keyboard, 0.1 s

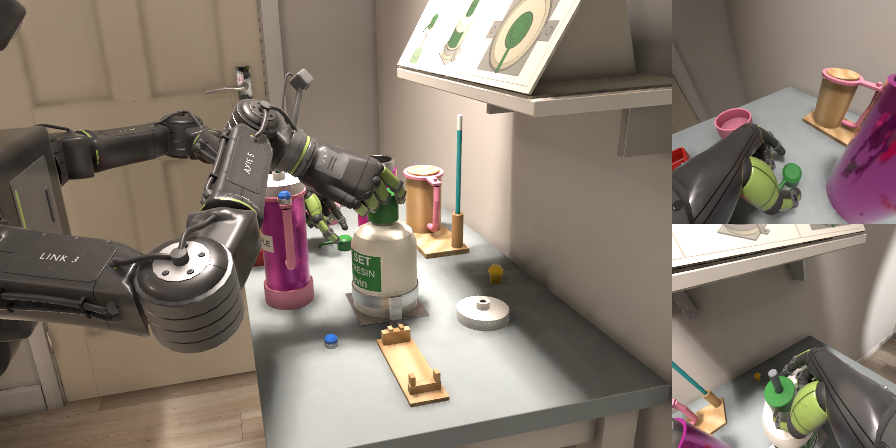R 54 261 819, 44 68 58, 79 1 -61, 26, tips 7 19 123, 20 76 126, 6 44 64, -10 41 57, -22 41 52. L -16 408 1073, 59 79 -16, -27 1 -96, 33, tips 14 -14 124, 15 -80 125, 6 -43 74, -10 -40 66, -21 -39 60. Base. Camera 446, -2 34 94, 100 5 0

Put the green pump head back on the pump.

R> z7 thumb 1 -6 0 index 0 5 0 middle 0 0 1 ring 0 0 1 L> d2 f5 s1 x5 thumb 0 -1 0 index 0 1 0
